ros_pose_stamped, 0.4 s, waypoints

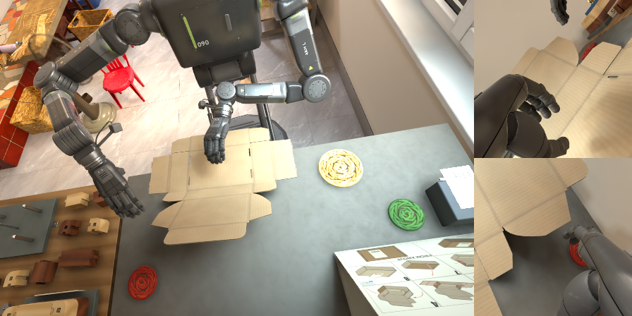R 443 -363 137, 0 0 -100, 91 41 0, 96, tips 15 -37 107, 21 130 107, 4 130 109, -13 130 105, -31 125 84. L 352 -97 57, 62 -9 -78, -65 50 -58, 35, tips 15 -22 125, 21 -71 125, 4 -72 125, -13 -72 121, -28 -74 109. Base. Camera 791 26 802, -49 -7 -87, 18 97 -17
right_pose: {position: {x: 0.4428, y: -0.3625, z: 0.1366}, orientation: {x: 0.542, y: 0.841, z: 0.000, w: 0.001}}
right_gripper: {position: 0.0960}
right_thumb: {thumb_x: 0.0151, thumb_y: -0.0366, thumb_z: 0.1067}
right_index: {index_x: 0.0209, index_y: 0.1298, index_z: 0.1072}
right_middle: {middle_x: 0.0042, middle_y: 0.1299, middle_z: 0.1085}
right_ring: {ring_x: -0.0126, ring_y: 0.1295, ring_z: 0.1050}
right_little: {little_x: -0.0307, little_y: 0.1248, little_z: 0.0837}
left_pose: {position: {x: 0.3516, y: -0.0965, z: 0.0566}, orientation: {x: -0.460, y: 0.823, z: -0.202, w: 0.266}}
left_gripper: {position: 0.0347}
left_thumb: {thumb_x: 0.0148, thumb_y: -0.0219, thumb_z: 0.1247}
left_index: {index_x: 0.0214, index_y: -0.0715, index_z: 0.1252}
left_middle: {middle_x: 0.0041, middle_y: -0.0718, middle_z: 0.1254}
left_ring: {ring_x: -0.0126, ring_y: -0.0719, ring_z: 0.1214}
left_little: {little_x: -0.0278, little_y: -0.0741, little_z: 0.1093}
base: {forward: 0.0000, left: 0.0000, turn_left: 0.000}

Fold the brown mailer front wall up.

right_pose: {position: {x: 0.4410, y: -0.3631, z: 0.1373}, orientation: {x: 0.542, y: 0.841, z: 0.001, w: 0.002}}
right_thumb: {thumb_x: 0.0150, thumb_y: -0.0368, thumb_z: 0.1066}
right_index: {index_x: 0.0207, index_y: 0.1291, index_z: 0.1068}
right_middle: {middle_x: 0.0042, middle_y: 0.1302, middle_z: 0.1085}
right_ring: {ring_x: -0.0125, ring_y: 0.1304, ring_z: 0.1043}
right_little: {little_x: -0.0303, little_y: 0.1251, little_z: 0.0836}
left_pose: {position: {x: 0.3500, y: -0.0968, z: 0.0575}, orientation: {x: -0.459, y: 0.823, z: -0.202, w: 0.267}}
left_gripper: {position: 0.0344}
left_thumb: {thumb_x: 0.0151, thumb_y: -0.0228, thumb_z: 0.1245}
left_index: {index_x: 0.0214, index_y: -0.0716, index_z: 0.1252}
left_middle: {middle_x: 0.0038, middle_y: -0.0719, middle_z: 0.1250}
left_ring: {ring_x: -0.0125, ring_y: -0.0720, ring_z: 0.1214}
left_little: {little_x: -0.0276, little_y: -0.0737, little_z: 0.1092}
base: {forward: -0.0641, left: -0.0313, turn_left: -0.038}
